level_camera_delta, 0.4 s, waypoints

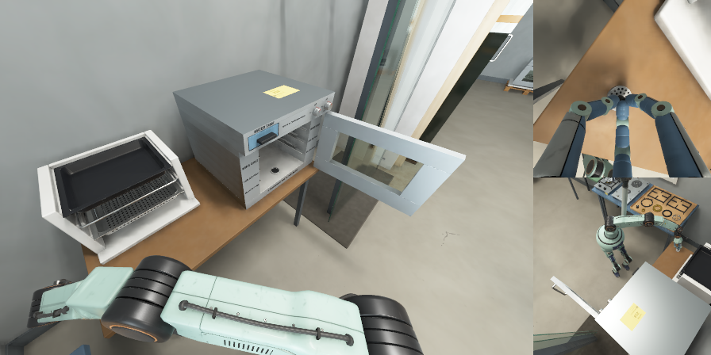R -536 739 200, -16 91 38, 61 -21 76, 5, tips 0 -13 147, 13 7 148, 3 -1 141. Base. Head -32 44. Camera 753, 0 70 72, 100 0 0

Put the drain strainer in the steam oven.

R500503502500500499495t500505497i493496497m494503504 B500500500
